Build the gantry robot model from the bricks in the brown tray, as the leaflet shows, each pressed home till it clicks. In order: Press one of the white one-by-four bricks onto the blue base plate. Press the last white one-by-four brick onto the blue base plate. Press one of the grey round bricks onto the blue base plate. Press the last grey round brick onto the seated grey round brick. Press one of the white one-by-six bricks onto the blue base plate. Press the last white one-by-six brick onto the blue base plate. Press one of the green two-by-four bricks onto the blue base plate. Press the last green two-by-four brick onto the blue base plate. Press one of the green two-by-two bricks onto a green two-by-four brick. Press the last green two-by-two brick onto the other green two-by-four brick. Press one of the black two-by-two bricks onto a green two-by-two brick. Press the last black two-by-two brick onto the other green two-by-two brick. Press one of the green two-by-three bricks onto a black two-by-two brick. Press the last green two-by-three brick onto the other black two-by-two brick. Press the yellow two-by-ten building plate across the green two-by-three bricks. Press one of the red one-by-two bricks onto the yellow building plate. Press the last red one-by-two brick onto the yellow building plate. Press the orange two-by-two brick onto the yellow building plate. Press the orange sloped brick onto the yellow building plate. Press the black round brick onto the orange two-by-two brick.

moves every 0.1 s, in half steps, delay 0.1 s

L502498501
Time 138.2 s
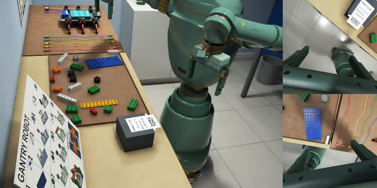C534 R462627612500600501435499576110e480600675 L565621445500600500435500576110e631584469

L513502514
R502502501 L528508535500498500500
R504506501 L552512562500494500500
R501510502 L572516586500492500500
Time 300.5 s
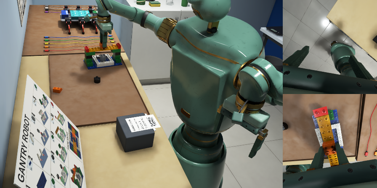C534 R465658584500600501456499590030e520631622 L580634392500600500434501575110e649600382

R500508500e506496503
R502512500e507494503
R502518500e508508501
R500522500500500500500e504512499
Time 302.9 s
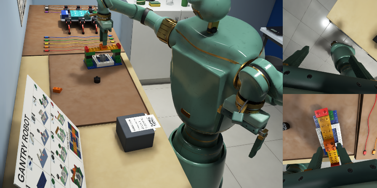C534 R465654583499600501455499589038e519626623 L580634392500600500434501575110e649600382

R457506425500472500500
R448508409498466500500
R445510402498464500500
R444516400500462500500
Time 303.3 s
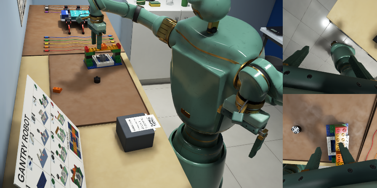C534 R455654565500600501436499577047e501620614 L580634392501600500434501575110e649600382

R442524399500462502500
R442530398498462502500
R444534398498462502500
R442534398497462504500e437452415 Le502500500
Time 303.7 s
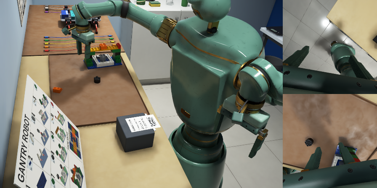C534 R443660544501600501417500556047e484610599 L580634392501600500434501575110e649600382

R442532399497462504500e444456406
R443530402497462504500e450464399
R445534402498462502500e456472390
R448534409498466502500e465486394
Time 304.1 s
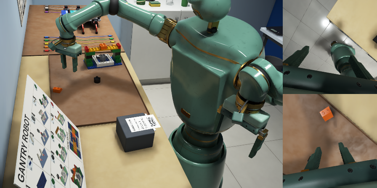C534 R432666525501600501406500534047e475603582 L580634392500600500434501575110e649600382

R458532431497474504500
R472528456497482504500
R488514479
hold
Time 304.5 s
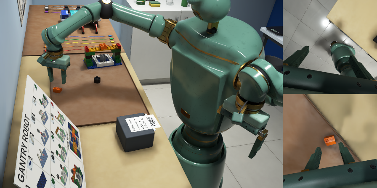C534 R424674509501600501401501515047e469602563 L580634391501600500434501575110e649600382

hold
R500500502
R500506500500498500500
R500520500500496500500
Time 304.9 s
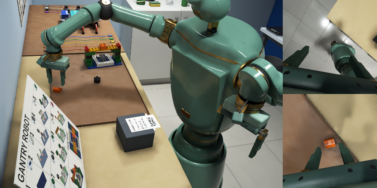C534 R423674508500600500401500514047e469603563 L580634392501600500434501575110e649600382

R500530500500494500500e498502489
R500528500
R500520502
R502514502
